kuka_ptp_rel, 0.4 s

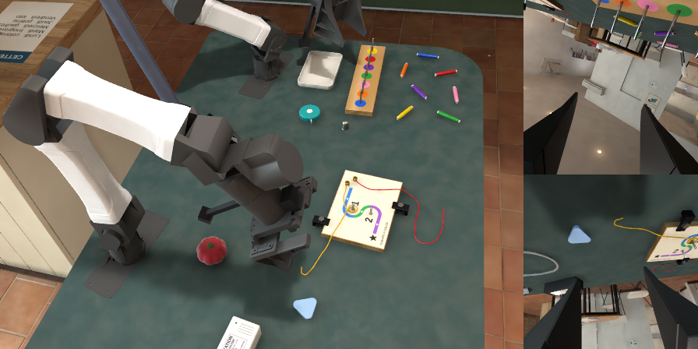R joints 12 -9 119 36 86 -5, 379 -228 891, 53 17 -83, -31 95 0, 75. L joints -55 -51 157 25 17 -32, 275 337 913, 91 -36 -20, 34 93 -15, 75. Camera 617 -631 1598, -37 56 -74, 88 46 -10

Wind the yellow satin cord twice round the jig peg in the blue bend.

R: PTP_REL {A1 -0.28, A2 -3.50, A3 -1.71, A4 4.50, A5 0.79, A6 1.30}
